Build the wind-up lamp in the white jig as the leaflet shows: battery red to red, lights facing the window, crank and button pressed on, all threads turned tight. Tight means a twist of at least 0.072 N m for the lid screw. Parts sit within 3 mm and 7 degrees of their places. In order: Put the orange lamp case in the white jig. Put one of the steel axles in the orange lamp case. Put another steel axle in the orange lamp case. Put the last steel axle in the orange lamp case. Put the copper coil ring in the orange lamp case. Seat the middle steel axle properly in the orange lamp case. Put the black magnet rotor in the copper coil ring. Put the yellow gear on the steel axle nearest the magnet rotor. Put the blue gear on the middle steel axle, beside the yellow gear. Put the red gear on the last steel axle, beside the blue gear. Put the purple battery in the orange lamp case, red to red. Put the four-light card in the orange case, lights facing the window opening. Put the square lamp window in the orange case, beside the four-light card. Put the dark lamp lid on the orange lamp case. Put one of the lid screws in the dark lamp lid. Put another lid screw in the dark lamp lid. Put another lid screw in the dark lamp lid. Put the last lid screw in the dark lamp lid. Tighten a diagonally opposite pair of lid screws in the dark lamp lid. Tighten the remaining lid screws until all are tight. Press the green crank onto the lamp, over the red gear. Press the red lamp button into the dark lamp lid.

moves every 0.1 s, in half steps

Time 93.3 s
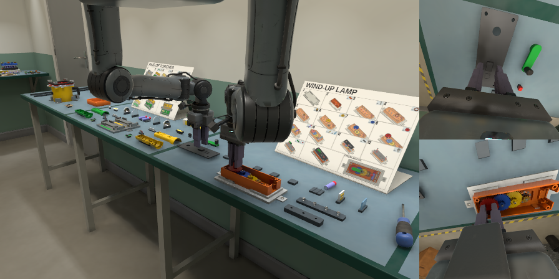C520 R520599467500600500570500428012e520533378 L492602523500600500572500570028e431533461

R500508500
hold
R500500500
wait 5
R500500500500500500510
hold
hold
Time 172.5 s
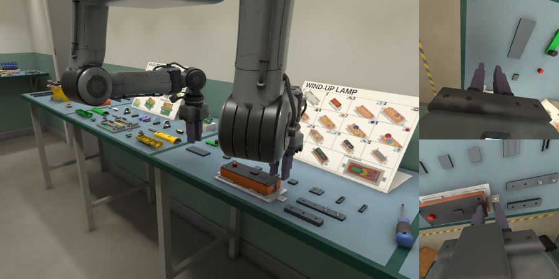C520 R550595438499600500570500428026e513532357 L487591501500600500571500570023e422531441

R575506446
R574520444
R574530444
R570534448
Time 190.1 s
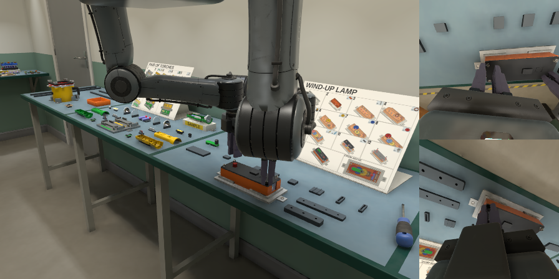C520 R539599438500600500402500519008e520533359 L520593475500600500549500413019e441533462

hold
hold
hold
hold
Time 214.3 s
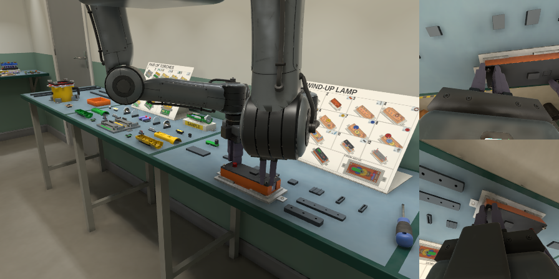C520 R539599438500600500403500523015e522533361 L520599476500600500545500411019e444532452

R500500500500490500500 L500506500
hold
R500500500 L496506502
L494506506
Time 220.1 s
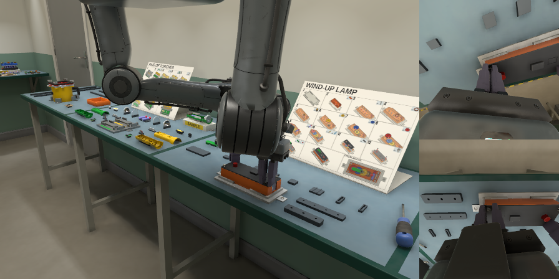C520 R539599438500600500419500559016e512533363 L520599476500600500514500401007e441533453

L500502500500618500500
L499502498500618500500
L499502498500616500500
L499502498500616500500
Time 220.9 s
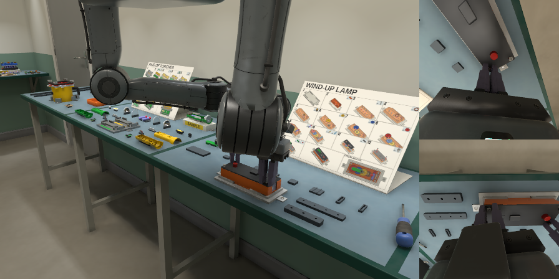C520 R539599438500600501419500559016e512533363 L520599476500600500400500509007e432533457

L497502499498616501500
L497502499498614501500
L497502499501614502500
L497502499501616502500
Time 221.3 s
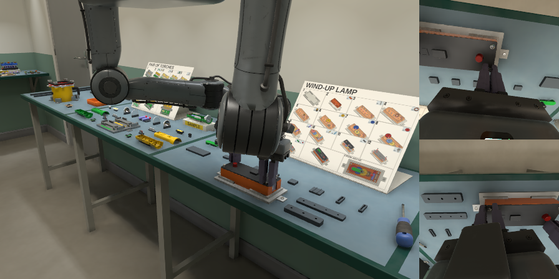C520 R539599438500600500419500559016e512533363 L520599476500600500444500583007e432533458

L496502500500616500500
L497502499500614500500
L497502499501614502500e520500516
L497502499501616502500
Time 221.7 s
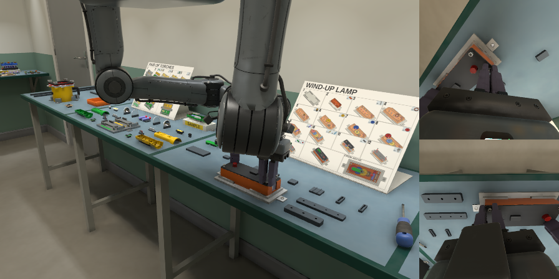C520 R539599438500600500419500559016e512533363 L520599476501600500530500595007e434533460

L496502502501616502500
L496502502501616502500
L496502502501614502500
L497502504500614500500
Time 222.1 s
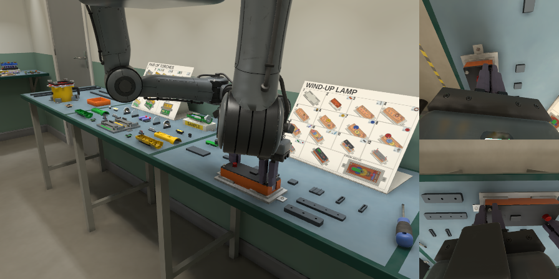C520 R539599438500600500419500559016e512533363 L520599475500600500593500536007e439533465

L499502503500616500500e511496521
L499502503501616502500e502498508
L499502503502616499500e499498507
L501502502500616500500e497500504
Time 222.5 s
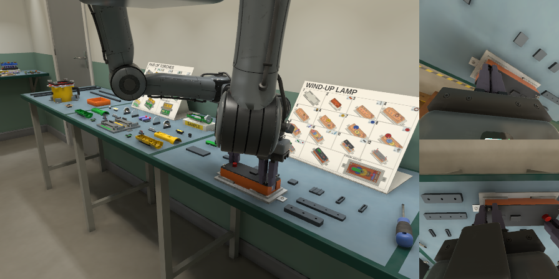C520 R539599438500600500419500559016e512533363 L520599476500600500586500450008e441532467

L500502500500616500500e500500500
L500502500500616500500e500500504
L500502500500608500500e499500503
L500502500500566500500
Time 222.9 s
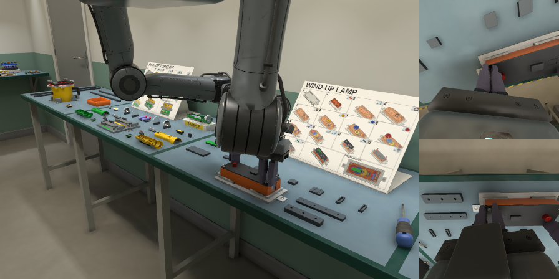C520 R539599438500600500419500559016e512533363 L520599476500600500517500401008e441532467

L500502500500522500500
hold
hold
L500500500500500500500
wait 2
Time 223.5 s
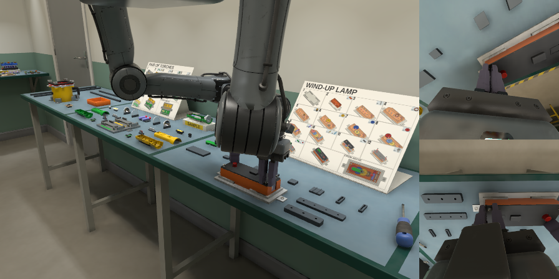C520 R539599438500600500419500559016e512533363 L520599476500600500507500400007e441532468

hold
L500500500500498500510
L500500500500498500509
L500500500500500500500
hold
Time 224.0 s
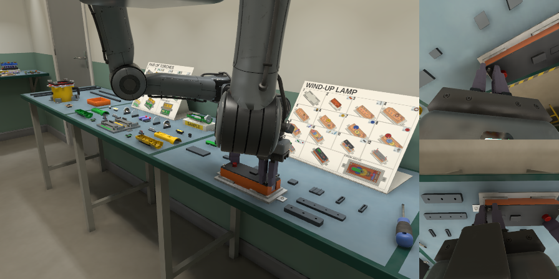C520 R539599438500600500419500559016e512533363 L520599476500600500507500400017e441532468

hold
hold
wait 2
R500492500500450500500 L500492500500450500500
R500484500500400500500 L502484499500400500500
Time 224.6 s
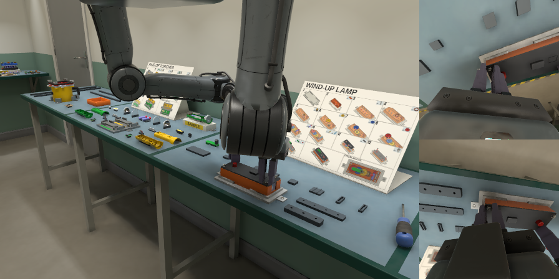C520 R539598439500600500406500535016e514533362 L520598476500600500533500406016e441533465

R501482497500386500500 L501486497500384500500
R500486500500384500500 L500486500500384500500
R499490503500384500500 L496490502502384499500
R501494502500386500500 L496494497502384499500
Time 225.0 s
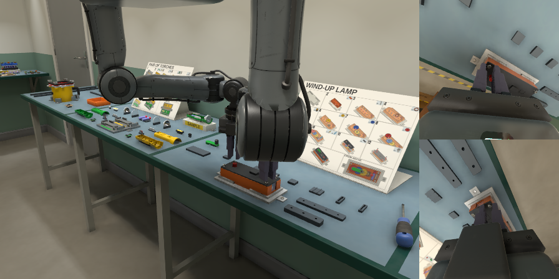C520 R539595438500600500409500459016e519532355 L520595476500600500590500457016e436533458

R505496504501386502500 L494498494500386500500
R507498508501384502500 L494498494500386500500
R507500510500384500500 L492498493500384500500
R510500510500386500500 L491500491500384500500
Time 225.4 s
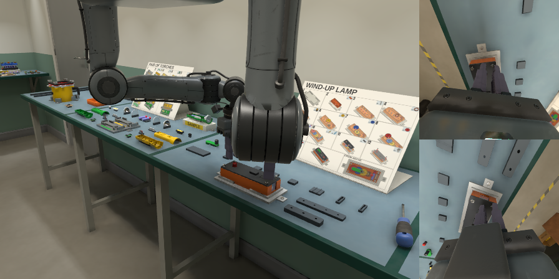C520 R541595440500600500486500401016e517532354 L518595474500600500585500553016e431533456

R511500512501384502500 L489500488500384500500
R511500512501384502500 L489500488501386502500
R511498512500386500500 L487498489501386502500
R515498515500384500500 L487498489500384500500
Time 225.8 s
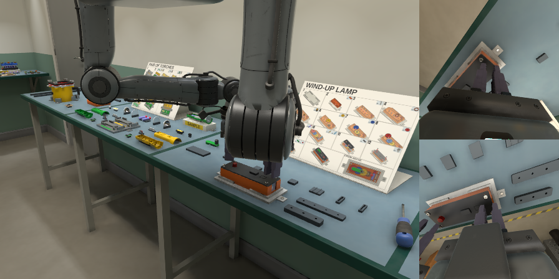C520 R543594443500600499568500427016e516532357 L515594471500600500511500599016e427533456

R514498513500384500500 L487500489500384500500
R511500512500384500500 L487500489500384500500
R511500512500384500500 L489500488500384500500
R511498512501386502500 L490500490500386500500
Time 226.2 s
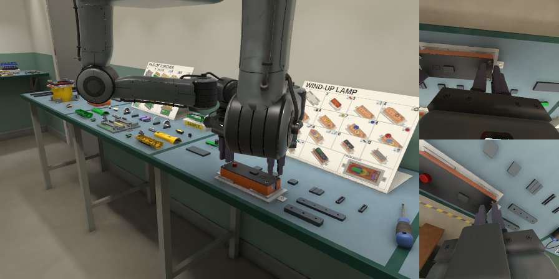C520 R546594446500600500600500508016e516533362 L513594469500600500430500571016e424533457

R509498509501384502500 L493498490500384500500
R507500508500384500500 L492498493501384502500
R506500503500384500500 L495500496501384502500e523502513
R504500503500384500500e510500531 L499502498500384500500
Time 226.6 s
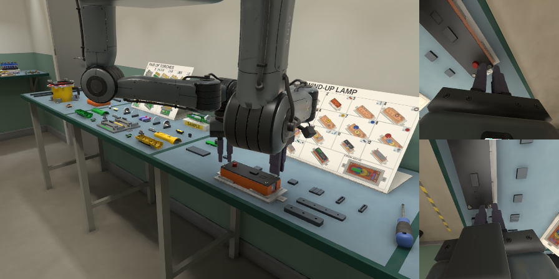C520 R547594447500600500556500583016e517533368 L511594467500600500401500489016e427533460

R501502502500386500500 L499502498500386500500
R500504500500386500500 L498504501500384500500
R498508501500386500500e515500508 L500508500500384500500e515502490
R502512499500384500500e518500495 L502512499500384500500e507500483
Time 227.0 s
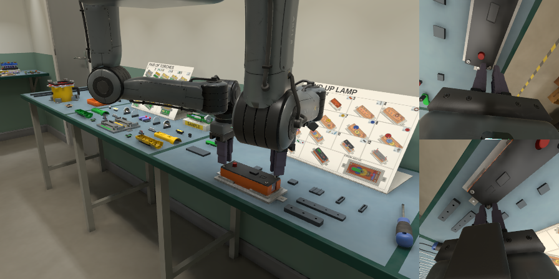C520 R548596447500600500471500596016e521533372 L511596467500600500446500416016e431533459

R499514498500384500500e521500493 L499514498500386500500e506500478
R500512500500384500500e524498494 L500512500500384500500e505498477
R500510500500384500500e519498497 L500510500498384501500e501498481
R500508500500392500484e514498497 L500508500500394500484e507498483
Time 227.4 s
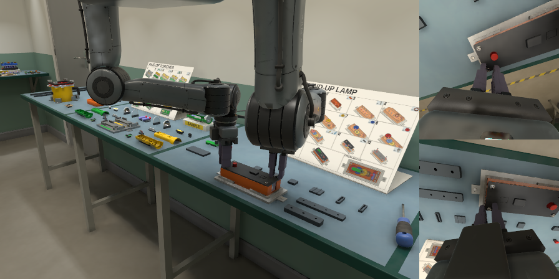C520 R548598447500600500407500537016e525533371 L511598467500600499531499405016e432533454

R500504500500434500500e505500497 L498504501500434500500e509500491
hold
hold
R498500501500500500500
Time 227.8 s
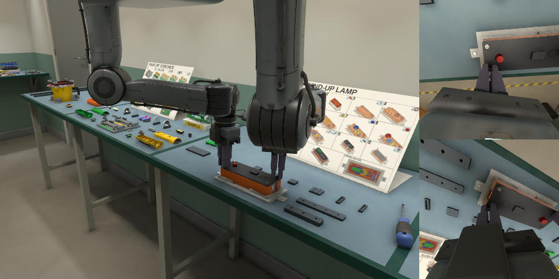C520 R548598447500600500402500519008e526533371 L511598467500600500549500413008e433533452

L502500499500500500500
R498500501501508502500 L502500499500508500500
R498500501501550502500 L502500499500550500500
R498500501500594500500 L502500499500594500500
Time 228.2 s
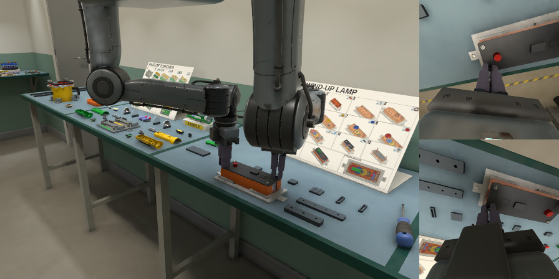C520 R548598447500600500406500535008e525533370 L511598467500600500534500406008e432533454

R496500500500612500500 L500500500500612500500
R496500500500618500500 L499500498499616498500
R496500502500618500500 L501500497499616498500
R498500501500618500500 L502500499499616498500
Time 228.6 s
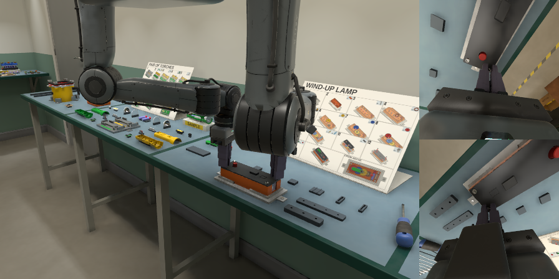C520 R548598447500600500467500594008e520533366 L511598467499600500449500414008e426533456

R496500502500616500500 L502500499499616498500
R496500502500616500500 L502500499499614498500
R496500502500618500500 L501500497500614500500
R496500502500618500500 L501500497500616500500
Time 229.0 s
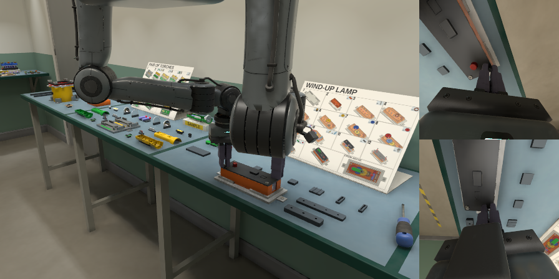C520 R548598447500600499562500578008e518533363 L511598467500600501400500498008e423533457

R496500502502618499500 L501500497497616499500
R496500502502618499500 L501500497498616501500
R496500502501616502500 L501500497500614500500
R497500504501616502500 L501500497500614500500
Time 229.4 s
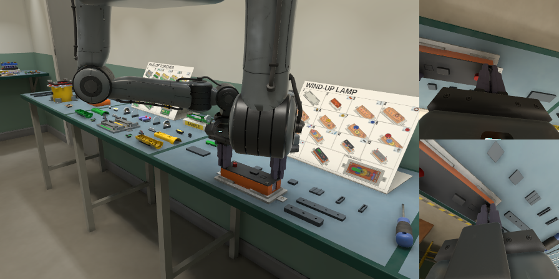C520 R548598447500600499600500501008e517533362 L511598467500600501435499576008e422532457

R499500503502618499500 L499500498498616501500
R499500503502618499500 L500500500498616501500
R499500503500618500500 L500500500500614500500
R499500503500618500500e498500526 L500500500500614500500
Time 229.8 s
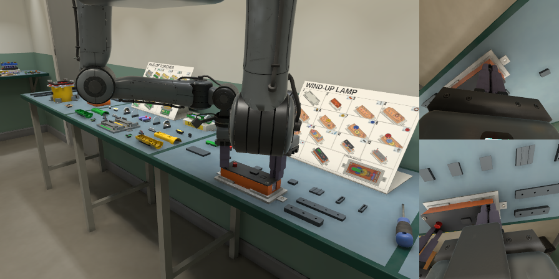C520 R548599447500600499563500422008e517533364 L511598467500600501519499598008e423533457

R499500503500618500500 L500500500500616500500
R501500502500618500500 L500500500500616500500e526502511
R501500502502616499500 L500502500500614500500
R501500502500616500500 L500502500500616500500
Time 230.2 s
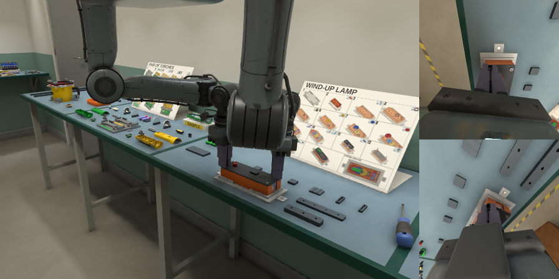C520 R548599447500600500479500402008e517533371 L511598467501600500589499546008e428533460

R500500500500618500500 L500502500500616500500
R500500500500618500500e492498518 L500502500501616502500e520500512
R500500500500616500500e499500503 L500502500501614502500e507500501
R500500500500616500500e499500498 L499502498500614500500e501500497
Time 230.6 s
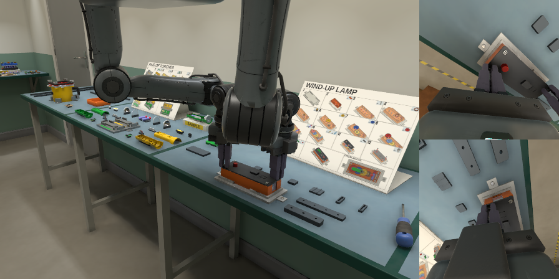C520 R548599447500600500410500456008e515533375 L511598467500600500591500460008e432533462

R498500501500616500500e498498501 L499500498498614501500e500500500
R498500501500616500500e498498501 L499500498498616501500e499498498
R498500501500616500500e499500498 L500502500500616500500e498500501
R498500501500608500500e500502500 L500500500500608500500e499502503
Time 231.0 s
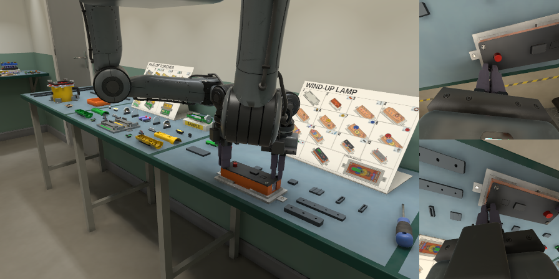C520 R548599447500600500409500542008e515533375 L511598467500600500527500404008e432533462

R498500501500566500500 L502500499500566500500
R498500501500522500500 L502500499500522500500
hold
hold
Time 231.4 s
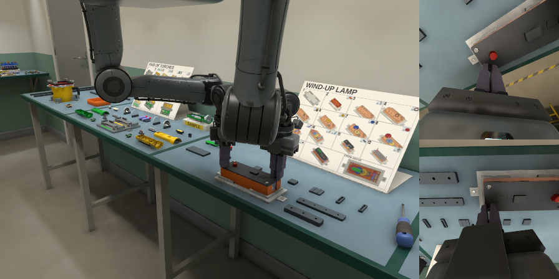C520 R548599447500600500419500559008e515533375 L511599467500600500507500400008e432533462

R498500501500498500510 L502500499499498498510
R498500501500498500507 L502500499499498498507
hold
L500500500500500500500
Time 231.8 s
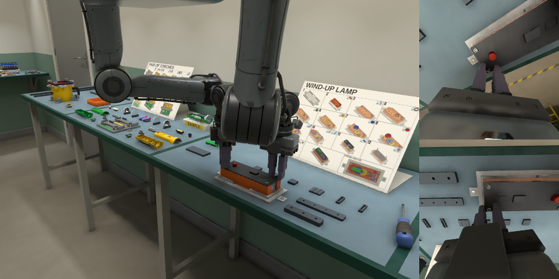C520 R548599447500600500419500559018e515533375 L511599467500600500507500400015e432533463

R500500500500472500500 L500500500500474500500
R500500500500426500500 L500500500500426500500
R499500498500394500500 L499500498500394500500
R501500497500384500500 L499500498500384500500
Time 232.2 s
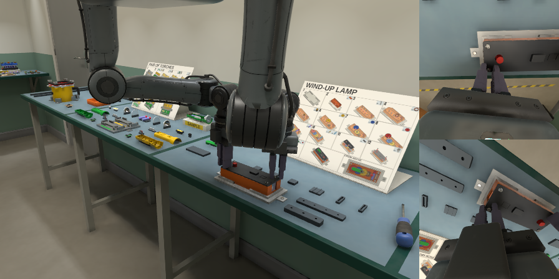C520 R547599447500600500401500514015e516533371 L511599467500600500553500415015e429533460

R500500500501384502500 L500500500500384500500
R500500500501386502500 L501500502500386500500
R500500500500386500500 L501500502502384499500
R502500499500386500500 L498500501502384499500
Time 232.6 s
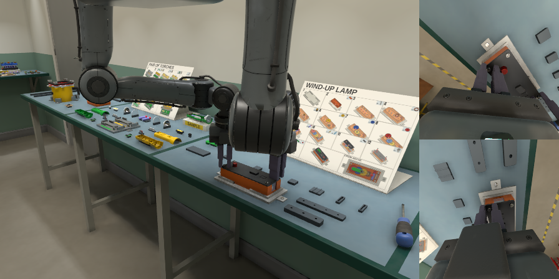C520 R548599447500600500436500424015e517533366 L511599467500600500600500500015e425533457

R500500500501384502500 L498500501500384500500
R498500501501384502500 L500500500500386500500
R500500500502384499500 L502500499500386500500
R500500500502386499500 L500500500500386500500
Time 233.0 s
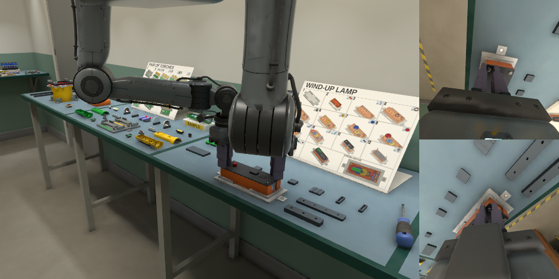C520 R548599447500600500520500402015e517533363 L511599467500600500563500578015e422532456

R500500500500386500500 L500500500500384500500
R500500500498384501500 L500500500500384500500
R500500500500386500500 L501500502501386502500
R500500500501386502500 L501500502501386502500
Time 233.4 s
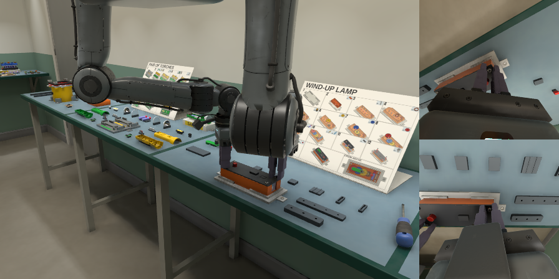C520 R547599447500600500589500454015e518533362 L511599467500600500478500598015e422532456

R500500500500384500500 L500500500500384500500
R501500502500384500500 L499500498500384500500
R500500500500384500500 L500500500500384500500e524502498
R500500500500386500500e517502523 L501500502500384500500
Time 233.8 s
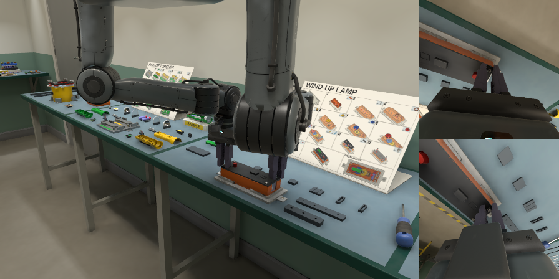C520 R547599447500600500591499541015e520533365 L511599467500600500410500544015e426533455

R500500500498386501500 L500500500501386502500
R501498502500384500500 L500500500501386502500
R498500501500384500500 L501500502500384500500
R502500499498384501500e522496515 L499500498500384500500e523498488
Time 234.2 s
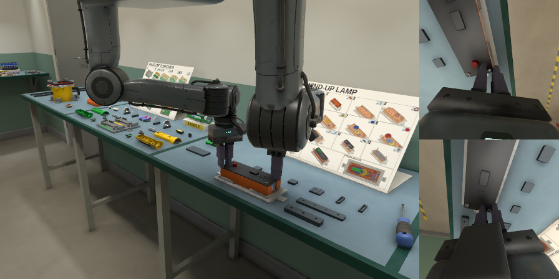C520 R547599447501600500536499593015e526533369 L511599467500600500406500467015e432533453

R502500499498386501500e507498508 L499500498501386502500e509498500
R496500502500386500500e501500502 L499500503501386502500e501500502
R497502499500384500500e500502500 L498500501500384500500e500502500
R502500499500384500500e497500499 L500500500500384500500e498500501
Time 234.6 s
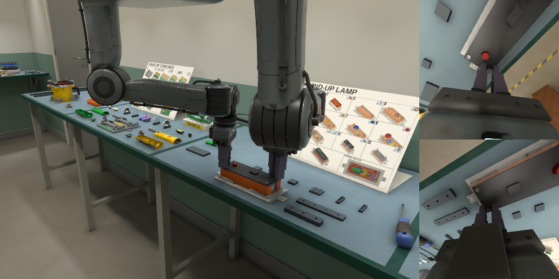C520 R548599447500600500441500581015e527533370 L511599467500600500476500403015e433533452

R500500500500384500500e498500501 L502500499500384500500e500500500
R498500501500384500500e499500503 L500500500500384500500e501500497
R500500500500410500485e498500501 L500500500500410500485
R500500500500458500500 L500500500500456500500
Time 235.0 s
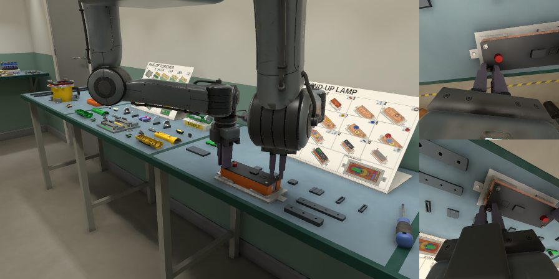C520 R547599447500600500402500520015e526533371 L511598467500600500548500412015e434533452

R502500499500490500500
hold
R498500501
hold
